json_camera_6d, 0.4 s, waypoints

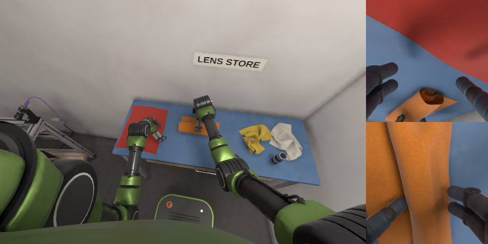R 96 23 954, -4 71 71, -15 70 -70, 50, tips 0 -34 146, 12 33 147, -12 33 147. L -128 58 915, 41 34 84, -33 -81 49, 72, tips 0 45 146, 12 -44 147, -12 -44 146. Base. Camera 1710, 0 -51 -86
{"right": {"position": [0.096, 0.023, 0.954], "rotation": [0.988, 0.133, -0.079, -0.150, 0.696, -0.702], "gripper": 0.050, "thumb": [0.000, -0.034, 0.146], "index": [0.012, 0.033, 0.147], "middle": [-0.012, 0.033, 0.147]}, "left": {"position": [-0.128, 0.058, 0.915], "rotation": [-0.851, 0.476, 0.221, -0.326, -0.809, 0.488], "gripper": 0.072, "thumb": [0.000, 0.045, 0.146], "index": [0.012, -0.044, 0.147], "middle": [-0.012, -0.044, 0.146]}, "base": [0.000, 0.000, 0.000]}

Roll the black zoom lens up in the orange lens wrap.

{"right": {"position": [0.097, 0.003, 0.929], "rotation": [0.988, 0.134, -0.076, -0.154, 0.846, -0.510], "gripper": 0.043, "thumb": [0.000, -0.030, 0.146], "index": [0.012, 0.030, 0.147], "middle": [-0.012, 0.030, 0.147]}, "left": {"position": [-0.128, 0.058, 0.914], "rotation": [-0.851, 0.476, 0.221, -0.326, -0.810, 0.488], "gripper": 0.072, "thumb": [0.000, 0.046, 0.146], "index": [0.012, -0.044, 0.147], "middle": [-0.012, -0.044, 0.146]}, "base": [0.000, 0.000, 0.000]}
